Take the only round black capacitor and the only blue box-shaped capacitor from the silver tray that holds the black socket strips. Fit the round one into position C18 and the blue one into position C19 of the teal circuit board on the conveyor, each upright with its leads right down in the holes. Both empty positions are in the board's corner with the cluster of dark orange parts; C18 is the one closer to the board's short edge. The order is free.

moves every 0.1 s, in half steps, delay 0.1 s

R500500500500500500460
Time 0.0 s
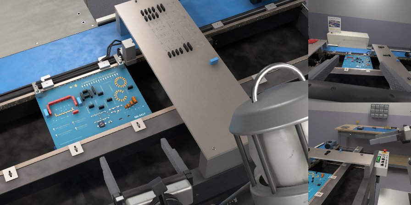C553 R487741397465531589593504535128e574660353

R505502506496500498460
R515504516489500496460
R532506533478500492479
R547508547467500488500
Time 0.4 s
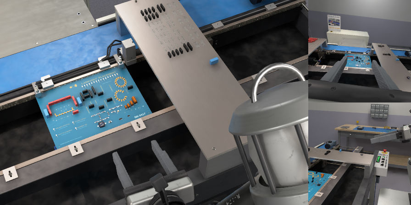C553 R488741399466534587594503535075e576660354

R559508561460500486500
R565508571456500484500
R570508582458498482500e618532526
R577506590459498484500e605534526
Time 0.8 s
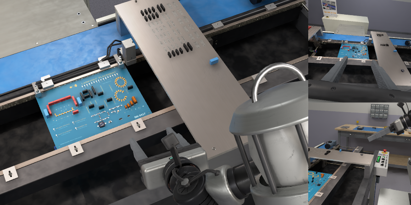C553 R498743409470556578594503534075e595662358

R582506596464498487500e593536523
R586508598471500490500e579536519
R590510597481500492500e572536514
R595512593489498493500
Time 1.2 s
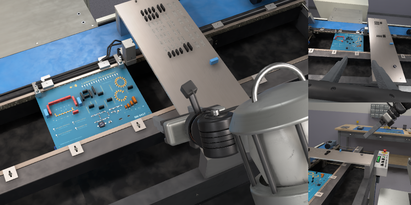C553 R511744425474572565594503534075e611668362

R600518587
R606522582
R608530575e573548485
R610534571500500497500e570552485
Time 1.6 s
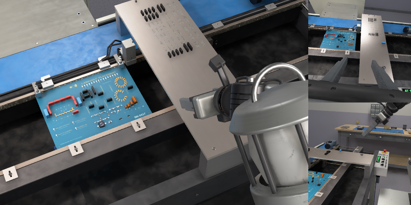C553 R528747439475575562594502535075e623675362

R609542566e564550487
R610548564496500495500e555548492
R601556560492500493500e544538501
R591562556489498493500
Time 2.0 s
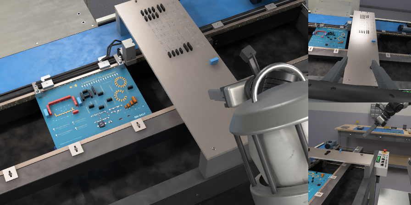C553 R546754450476576561593501536075e634683360

R569562545489498493500
R545556531491500495500
R525542516
hold
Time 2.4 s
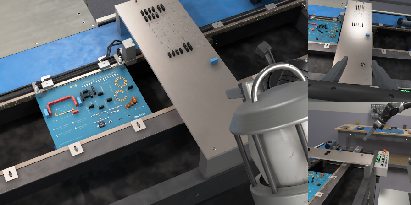C553 R556764458478580556593500537075e639688363

R504510502499500498500
R500502500
hold
hold
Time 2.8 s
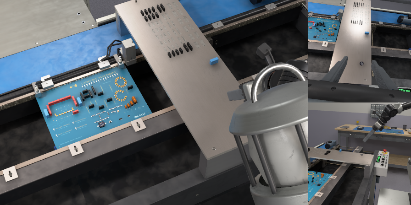C553 R557766458478581555593500537075e638687364

R498504501496506498469
R500512503489514496500
R499520506482524494500
R502526509477532493500
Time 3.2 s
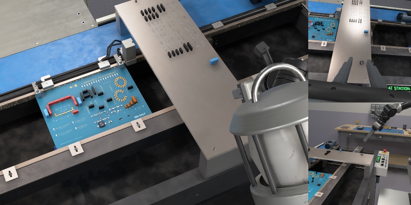C553 R557767458482583553595500533044e636685365

R502530509475536494500e429454552
R503530508473538496500e428460555
R502532506473540496500e431468555
R504532505475542497500e434474555
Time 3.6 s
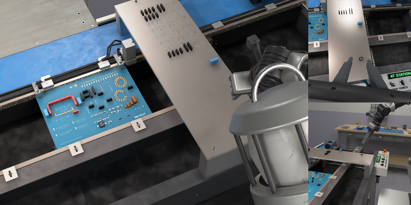C553 R558772460494590543599501513044e625678373

R502534506476542499500
R503534508477542500500
R502534509478544502500
R500536510480544503500
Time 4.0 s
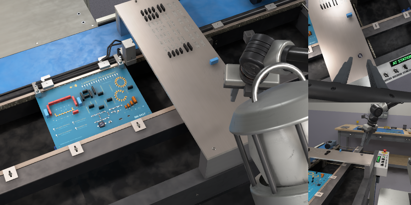C553 R558777461503595530599500489044e615675382

R500536510481544505500
R500538510482544507500
R502538512482544507500
R500538510481544508500
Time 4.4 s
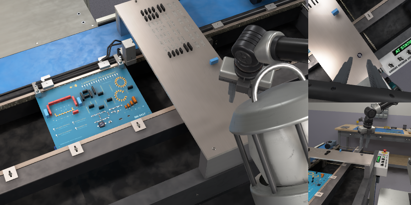C553 R558783462506598517593500464044e610676392

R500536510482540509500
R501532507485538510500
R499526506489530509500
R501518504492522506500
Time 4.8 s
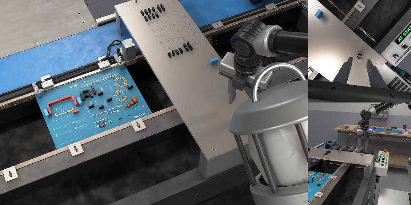C553 R558789464504600506582500443044e610681401

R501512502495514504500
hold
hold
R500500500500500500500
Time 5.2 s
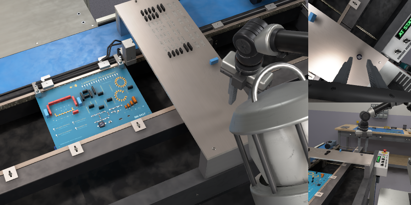C553 R558791464502600503577500437044e611683403

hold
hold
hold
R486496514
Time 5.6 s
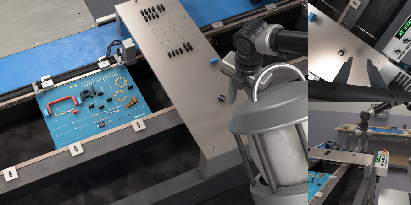C553 R558791464502600503577500437044e611683403

R470494529500502500500
R449492546
R438494554500504500500
R443498551
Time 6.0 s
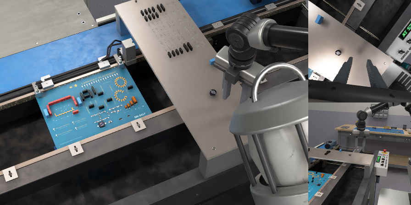C553 R553790469502600503577500436044e608685407

R456506541
R473506524
hold
hold
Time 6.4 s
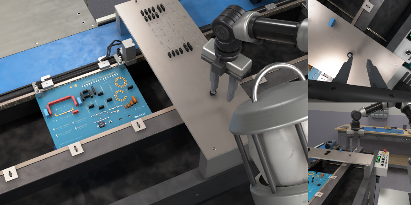C553 R546791475502600503576500435044e603690415

hold
R487500513
R475500523
R467502532500498500500
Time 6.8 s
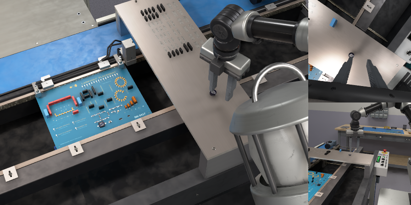C553 R545791476502600503576500435044e603690415

R465502530
R476502522
hold
hold
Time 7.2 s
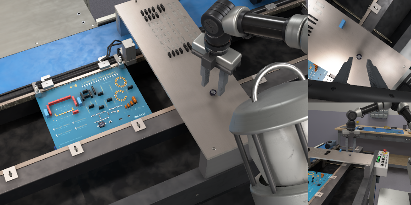C553 R540791481502600503577500436044e599693420

hold
hold
R502506503
R504514505e497502502
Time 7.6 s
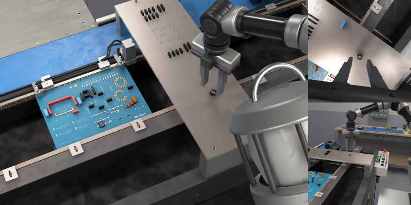C553 R540791481502600503577500436044e598694421

R505524506500502500500
R506528508
R508528507
R506526508
